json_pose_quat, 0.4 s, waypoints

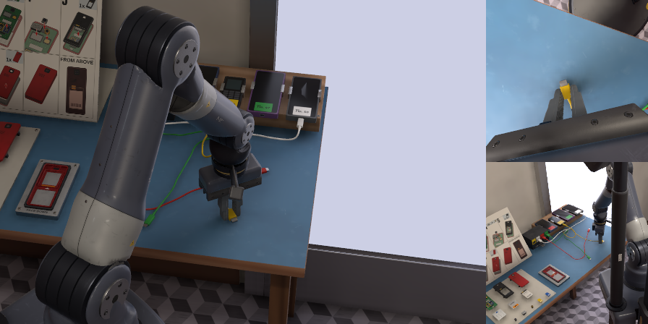R 449 82 12, 0 0 -100, -93 35 0, 15. Base. Camera -308 -680 1193, 52 50 -70, 70 -71 1
{"arm": {"position": [0.449, 0.082, 0.012], "rotation": [0.001, 0.568, -0.823, 0.000], "gripper": 0.015}, "base": [0.000, 0.000, 0.000]}

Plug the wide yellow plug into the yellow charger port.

{"arm": {"position": [0.448, 0.091, 0.026], "rotation": [0.002, 0.600, -0.800, 0.000], "gripper": 0.000}}
